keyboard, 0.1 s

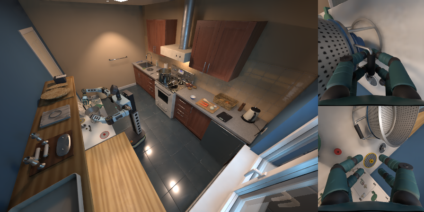R -1232 1102 1312, 11 80 -58, 16 -59 -79, 34, tips 19 -25 131, 19 25 131, -19 25 131, -19 -25 131. L -1010 1234 1089, -35 80 50, 45 61 -66, 0, tips 19 4 130, 19 -4 129, -19 -3 129, -19 5 130. Base. Camera 1330, 0 66 75, 100 0 0

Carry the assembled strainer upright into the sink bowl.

R> d13 f9 s5 q3 L> d6 s8
